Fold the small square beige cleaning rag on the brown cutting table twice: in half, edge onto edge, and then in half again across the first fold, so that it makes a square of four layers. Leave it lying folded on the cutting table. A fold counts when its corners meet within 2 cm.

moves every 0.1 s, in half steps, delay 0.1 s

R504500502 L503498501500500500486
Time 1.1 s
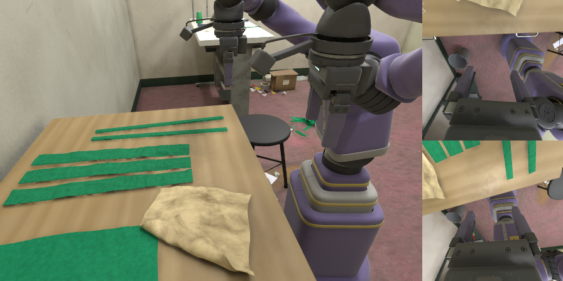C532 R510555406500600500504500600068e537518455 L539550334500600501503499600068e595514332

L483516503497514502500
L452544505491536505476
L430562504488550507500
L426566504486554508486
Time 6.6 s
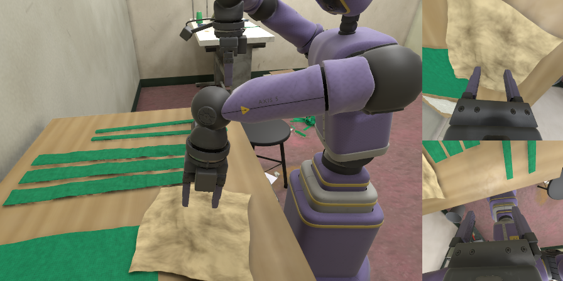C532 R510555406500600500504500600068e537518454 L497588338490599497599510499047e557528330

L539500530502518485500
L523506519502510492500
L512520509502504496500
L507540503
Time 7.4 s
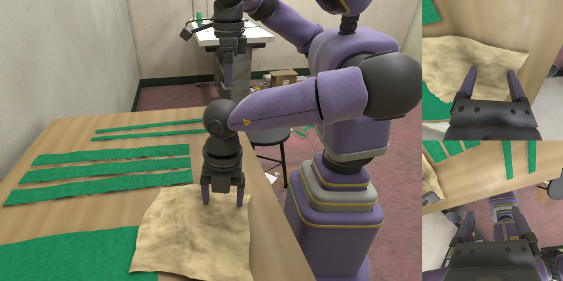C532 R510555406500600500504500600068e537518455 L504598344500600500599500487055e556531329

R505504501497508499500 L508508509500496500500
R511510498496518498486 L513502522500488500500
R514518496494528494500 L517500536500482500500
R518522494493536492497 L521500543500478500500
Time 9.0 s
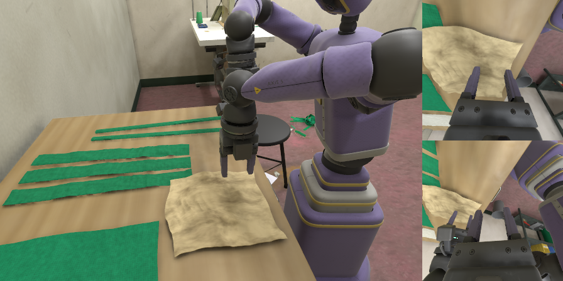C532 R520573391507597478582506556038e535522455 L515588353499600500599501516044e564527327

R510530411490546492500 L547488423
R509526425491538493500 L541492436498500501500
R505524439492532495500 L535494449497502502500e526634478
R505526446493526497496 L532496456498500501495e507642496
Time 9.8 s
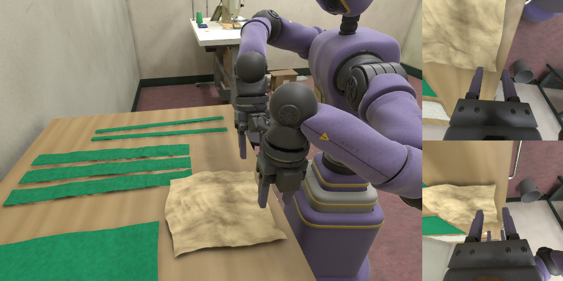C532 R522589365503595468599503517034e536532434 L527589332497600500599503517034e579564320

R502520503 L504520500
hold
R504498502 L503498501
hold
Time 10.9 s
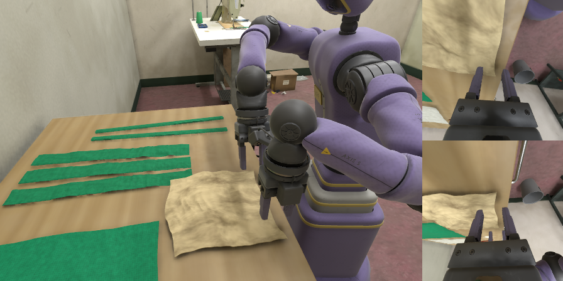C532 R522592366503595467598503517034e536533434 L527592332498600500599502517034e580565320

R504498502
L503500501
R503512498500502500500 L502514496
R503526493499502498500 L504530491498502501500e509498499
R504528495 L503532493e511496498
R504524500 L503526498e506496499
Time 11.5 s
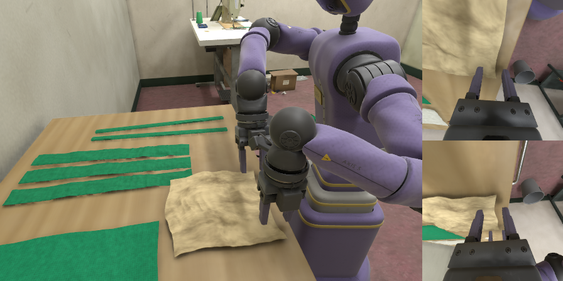C532 R522596365504594467599502516034e536536433 L527597330498600499599502516034e582565320

R504516502 L504516502e503492498
R502506503498502501493 L504506502500500500492e501488497
L501502502
R499500503500500500485 L498502501500500500486
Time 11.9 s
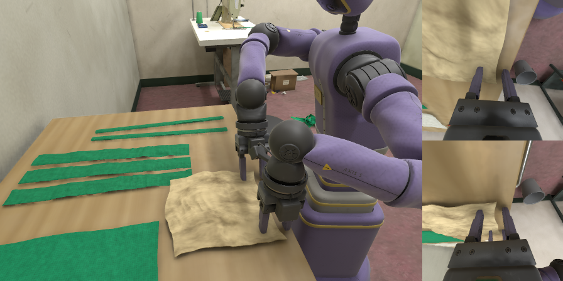C532 R522599365503594466599502516033e535536432 L527599330497600499599503516027e582564320

R496502500 L498502501
R494502501500500500490e495522496 L496502500500500500490
R491500501500500500491e495524499 L493502500500500500490
R491502501500500500497e498524497 L493502500500500500495e495494499
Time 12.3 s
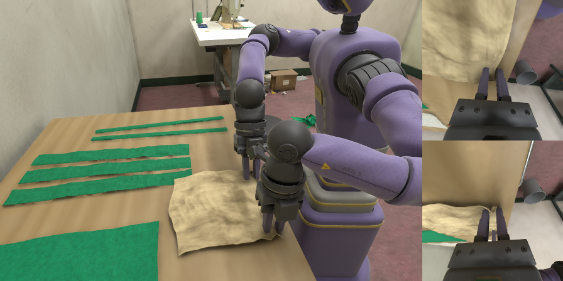C532 R521599364503594466599502516009e535539432 L526599330497600499599503516009e581563320

R493502500e498520497 L493502500e493476497
R494502501500500500495e500516496 L495502499e491472496
Re500512496 L497502499e492484498
R499502503 Le497492499
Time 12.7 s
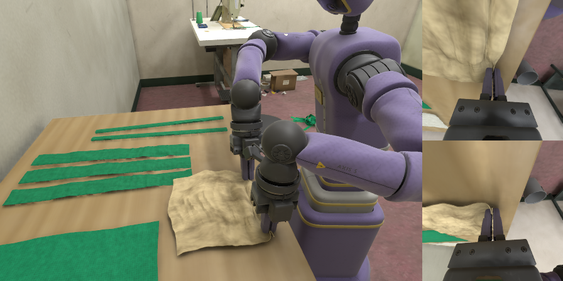C532 R519599364503594466599502516002e534541432 L524599330497600499599503516003e580560319

R499502503499500503500
hold
R502498503 L504498502
R505494504502500499500 L505494501
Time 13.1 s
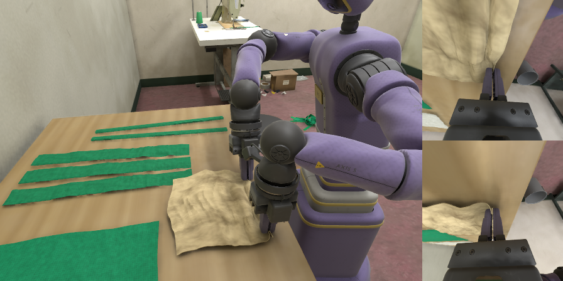C532 R519599364503594466599503516002e534541432 L524599330497600499599503516003e580559319

R510480506 L511478503
R515468505 L516464504
R513474506 L514472504
L507488503
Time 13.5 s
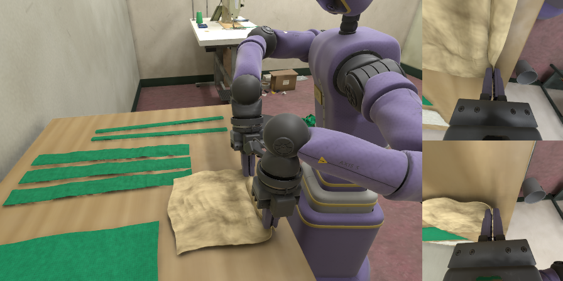C532 R520594364503594467599503516002e535538434 L526595330497600499599504516003e581561319

hold
L503498501
L505498501
R514498512502500499500 L516498511502500499500
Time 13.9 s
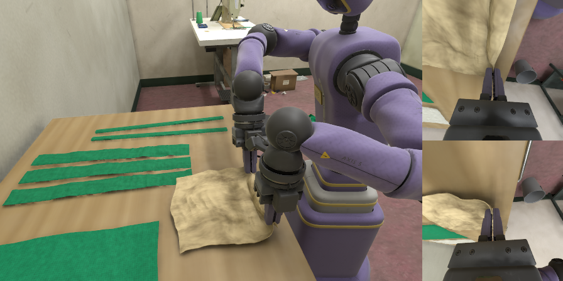C532 R521594364503594467599502516002e535537434 L526594330497600499599503516003e581561319

R529498525506500499500 L528498523505500497500
R532498530506500499500 L533498529505500497500e514510501
R532498530505500497500 L533498529505500497500e516504500
R533496532 L532498530506500499500e514504501
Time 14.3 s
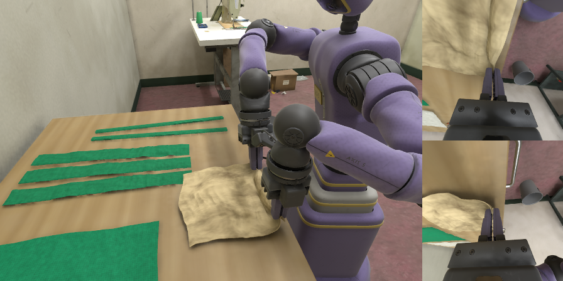C532 R526594369504595470599501516002e534534438 L531594335498600502599501516003e584564320

R533496532502500499500 L532496530e519504500
R535498535 L535496535504500500500e515506502
R536498537 L537496539507500500500e520506502
R535496535 L535496535507500500500e520502502
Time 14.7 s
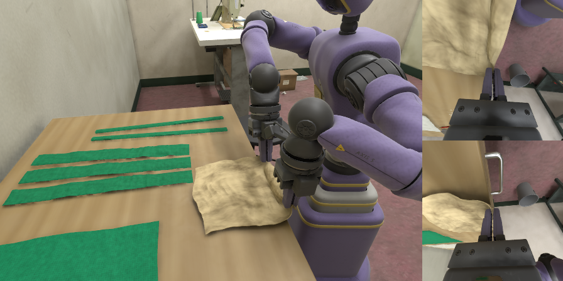C532 R533593376505595471599500516002e534528444 L538593341498600506599501516003e589566321

R529494529 L529494529507500500500e519496500
R516488519 L516490519e503484498
R501482509 L502482508499500498500
R487472501 L487470501495500499500
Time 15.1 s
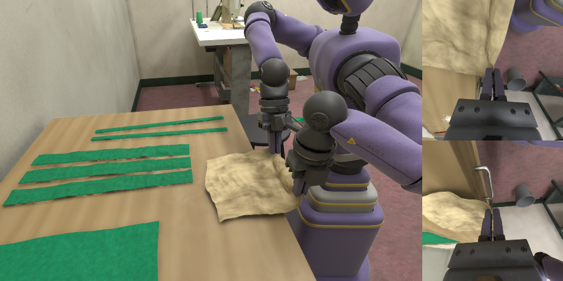C532 R537592381505596471599500516002e534525447 L542592346498600510599500516003e590564320

R478462499 L478462499490500499500
R486472499 L486472499
hold
hold
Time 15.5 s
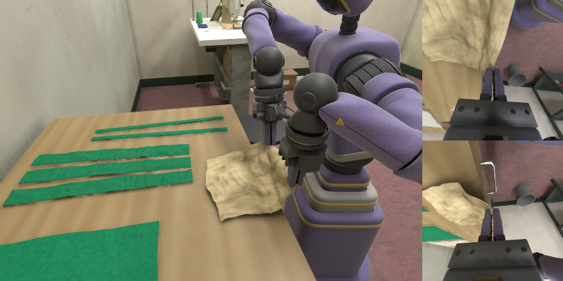C532 R534586380505596471599500516002e534524448 L539586346499600505599500516003e585559319

L503498501
hold
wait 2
L504498502
hold
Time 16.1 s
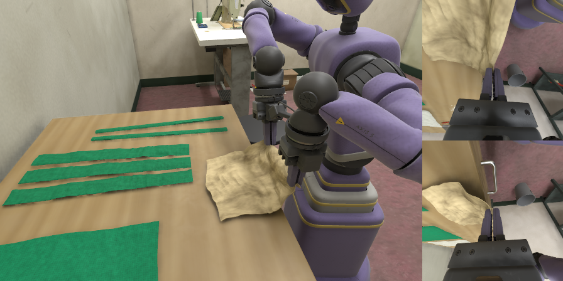C532 R534586380505596471599500516002e534525448 L539586346499600505599500516003e585559319

hold
R480482502 L480482502497502499500
R459468501498502501500 L459468501493502500500
R449474500 L451474499492502498500
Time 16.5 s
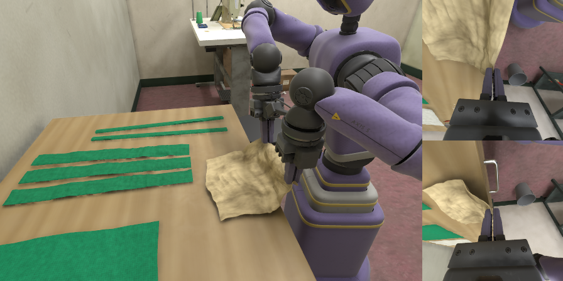C532 R528582380505595470599500515002e534525449 L533582346500600502599500515003e580554319

R449484500497502499500 L450484497492502495500
R447492497497500499500 L446492495494500485500
R445498493497500502500 L445498493497498472500
R447504492496500500500 L447502492499496463500
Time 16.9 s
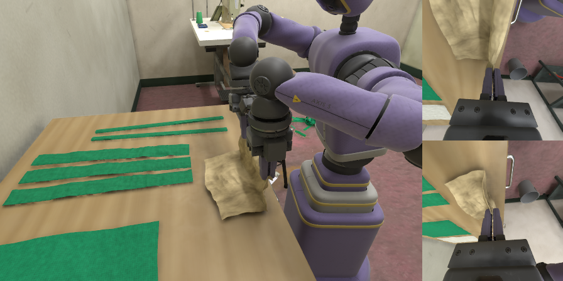C532 R517581379505595469599500515002e532530447 L522581345512599499598488516003e567540322

R450508495496500500500 L452506494497496460500
R457518495496500500500 L460518496497498460500
R465528495494500501500 L467528496499498463500
R473532497494500501500 L475532496499498470500e424510559
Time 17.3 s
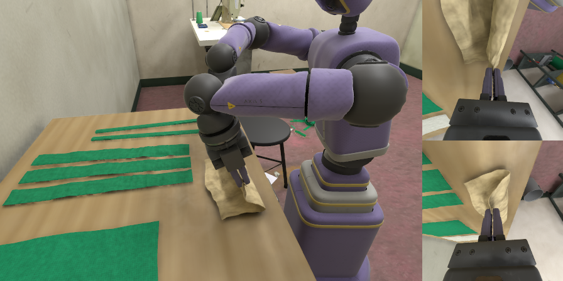C532 R506585377506594465599499515002e531537443 L512585343541591498590460518003e548534334

R481530500494502501500 L483534499498498478500e439514555
R488524500496502500500 L488532500498500485500
R492518502497500499504 L493528500498500489504
R497510502 L497520499499500494500
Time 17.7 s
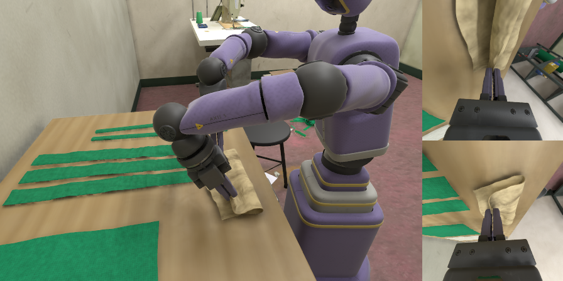C532 R502591376506592462599499515002e530542442 L508592342554584498583447519004e538537342

R499504503498500501515 L501510502499500498508
hold
R505500504500500500528 L507498503500500500509
L512494505
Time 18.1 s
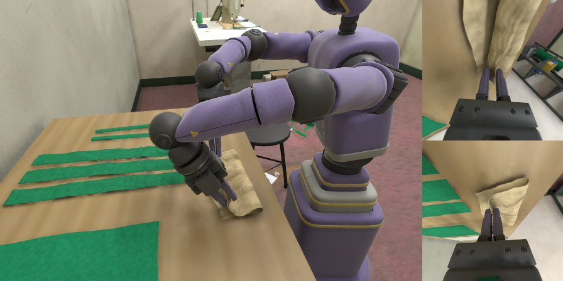C532 R502591376506592462599500515009e530542442 L508593342555584498582447519021e537538343

L516492504
L514492504
hold
L504498502
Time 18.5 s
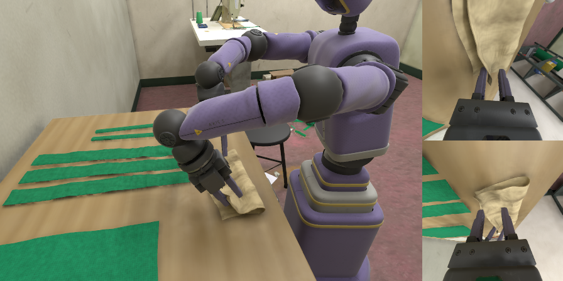C532 R502592376506592462599499515030e530542442 L510592343554584498583447519021e539537342

R504498502
hold
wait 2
R505498504
L507496503
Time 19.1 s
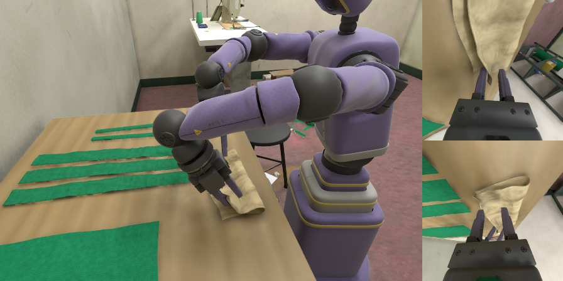C532 R502591376506592462599499515030e530542442 L509592343555584498582447519021e539537342

R505498504
hold
hold
R504494502 L488496500
R502490503 L473494497498500501503
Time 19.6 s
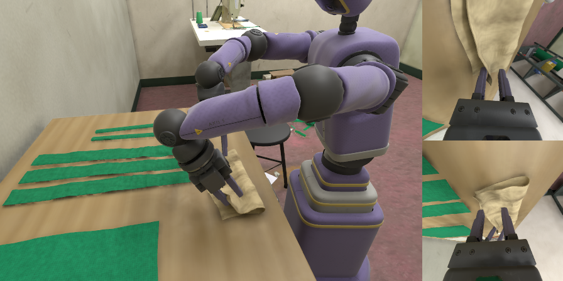C532 R502591376506592462599499515030e530542442 L509592343555584498582447519021e538538343

R500482504499500503500 L476488498499500503500
R501474506502500503500 L486480499501500509510
R506466518508502509500 L496468500501502530500
R508462530513502513505 L500460500503500545500
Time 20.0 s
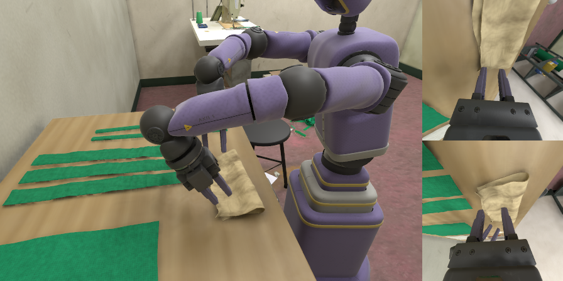C532 R501586378503593464599503514030e531538443 L503588342546589498588455519021e538535343

R511466538515500510500 L505468501503486540500
R510478541515498505506 L507488500504470526500
R509484543513496502500 L507498496501454518500
R511486547512496500504 L510498494496440514500
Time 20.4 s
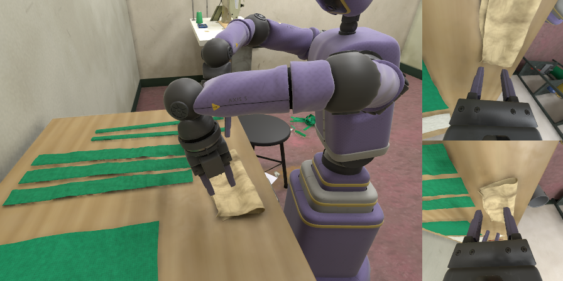C532 R503581386498597474599506516038e531531448 L504584341524597506590476537031e549532333

R515486549510496501500 L514496492493428511500
R517488553510496501503 L514496492491422512500
R518490554510496501500 L514498492490418511500
R518490557510494501503 L513498490491416508500
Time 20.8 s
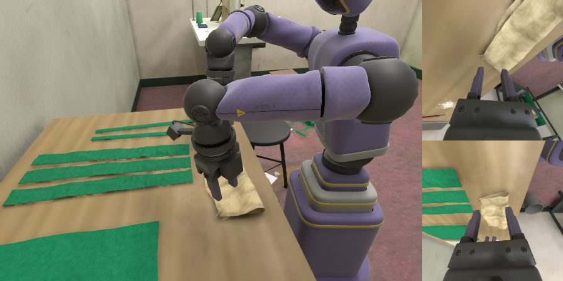C532 R505578395498598481598506519045e532527456 L506584339511599510562485577031e558532328

R520490560509494499500e506484538 L513498490490418506500
R520490565509494499504e508484542 L514498492489424504500
R522490568509494499500e510486545 L513498495490436503500
R521488571509494499504 L510498497493448504500
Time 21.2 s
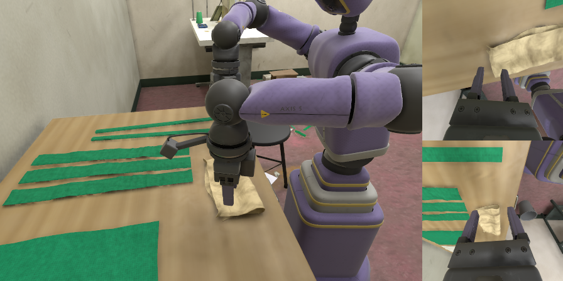C532 R509576409498599487597505524052e534523467 L508584337502600506509494599031e564533325

R522486576509492499500 L508498498497464502500
R522484580511492498506 L506500499498480501500
R525482590511490498500 L504506500498492501500
R528482602509488499506 L504512500
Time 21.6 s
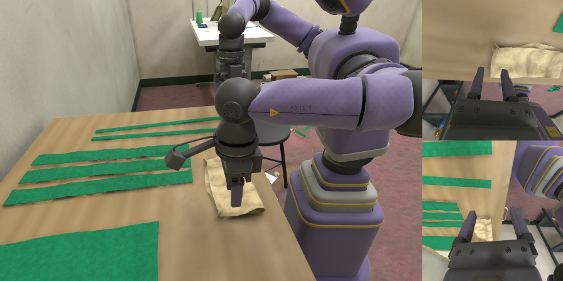C532 R514573425499600494596503529062e540521481 L509585336499600504486496599031e565534324

R533480615509488499500 L504518502500500500500
R532480613509488499500e553506578 L504520502
R521486571 L503512501
R508494525
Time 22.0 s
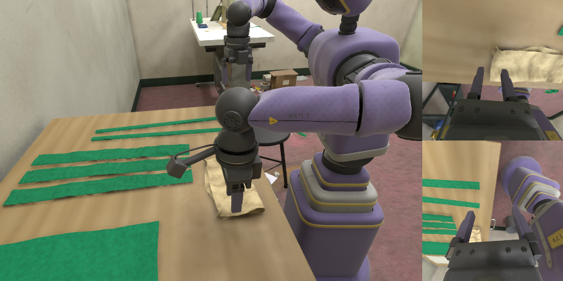C532 R520569448499600499593502538068e550522497 L509589336499600504485496599031e565535324

hold
hold
hold
hold
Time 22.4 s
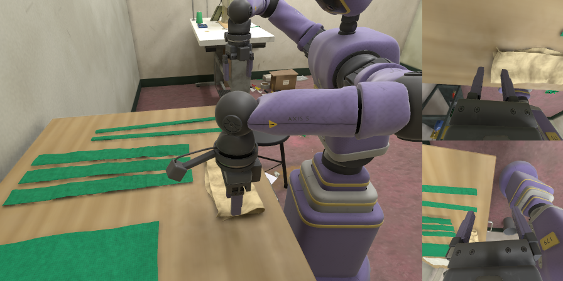C532 R520569449500600500593501538068e550522497 L509589336499600504485496599031e565535324

hold
R500500500 L504498502
hold
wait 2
L494514506500498500500
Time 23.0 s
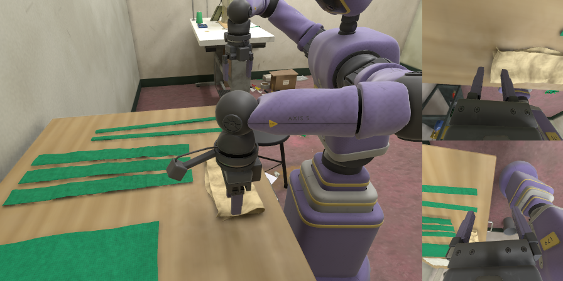C532 R520569449500600500593500538068e550522497 L509589336499600504485496599031e565535324

L487530510
L491532508500498500500
L499526505
L504518502
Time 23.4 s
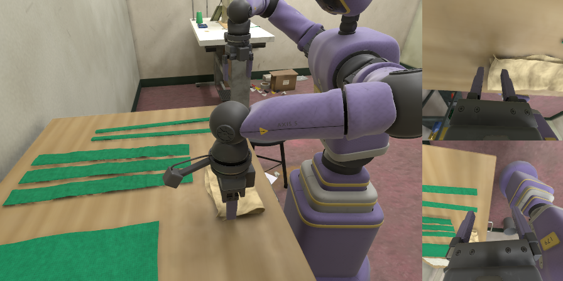C532 R520569449500600500593500538068e550522497 L507595337500600504484496599031e561535325

R504498502 L505510501
L511506503
L516504504
L514506504
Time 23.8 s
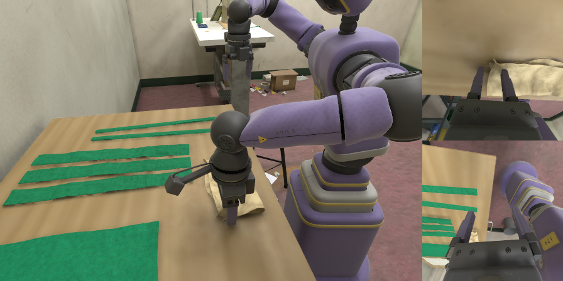C532 R520569449500600500593500538068e550522497 L508598338499600504484496599031e562536324

L508508502
L504506502
hold
hold
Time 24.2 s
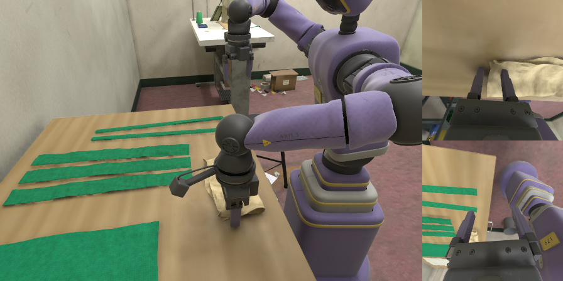C532 R520569449500600500593500538068e550522497 L509599338499600504484496599030e562537324

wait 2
L504502502500500500492
hold
L503502505499500498485
L502504508
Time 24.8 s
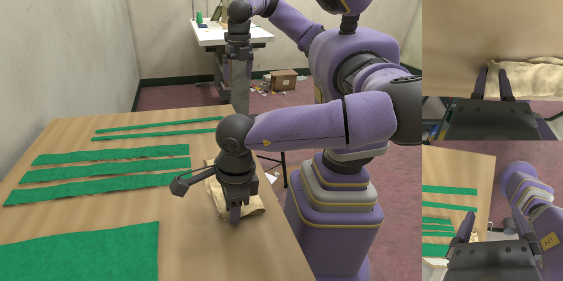C532 R520569449500600500593500538068e550522497 L509599338499600504484496599016e562536324

L502504511500500500492
L502504511
L502504511
L503504510500500500497
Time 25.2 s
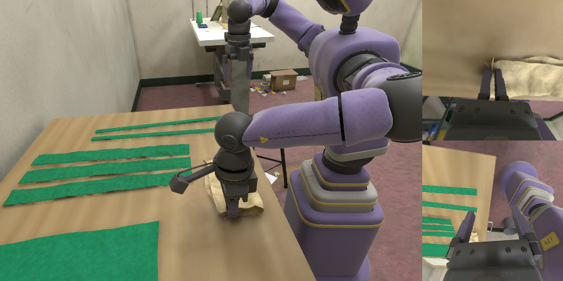C532 R520569449500600500593501538068e550522497 L508599340499600504484496599007e561536325

L502504508
hold
hold
hold
L504504502499500498490
